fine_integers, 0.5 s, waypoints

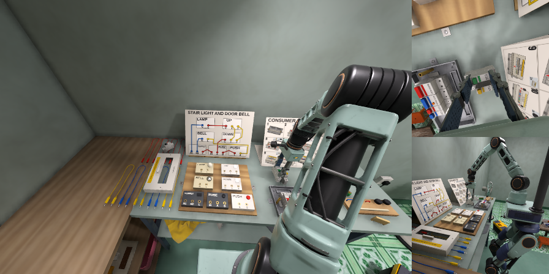R 475 -237 82, 1 1 -100, 100 2 1, 44. Base. Camera 5 139 696, 76 4 -65, 5 -100 0
47458,-23733,8150,22019,22373,167,4389,0,0,0

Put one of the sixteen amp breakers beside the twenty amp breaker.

41000,-27049,15759,22119,22297,744,3258,-8,-18,0
